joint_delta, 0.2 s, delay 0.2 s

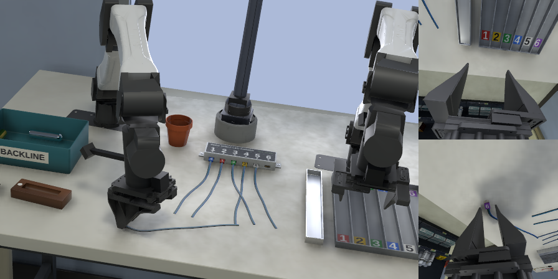R joints 26 42 69 64 84 -47, 461 -125 16, 3 12 -99, -96 29 1, 28. L joints 1 26 73 82 90 2, 399 293 120, -2 0 -100, -1 100 1, 75. Camera 1498 188 750, -88 -15 -46, -21 97 10

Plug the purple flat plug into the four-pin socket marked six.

R501505500499500499500
